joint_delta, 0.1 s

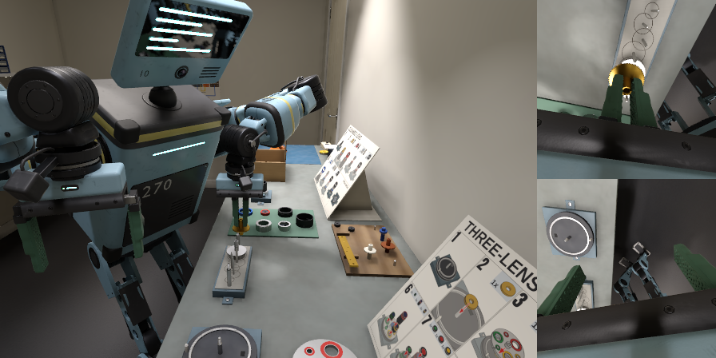R joints 145 68 -96 110 -71 107 -99, 420 -368 269, 0 0 -100, -60 -80 0, 110. L joints 139 16 -105 118 108 -72 43, 354 16 141, 0 0 -100, -81 -59 1, 11. Torso joints 422. Base. Camera 836 -526 514, -56 76 -34, 81 59 1

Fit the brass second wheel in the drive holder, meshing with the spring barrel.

R501499501500501500501500 L494476497500486514501489 B500500500
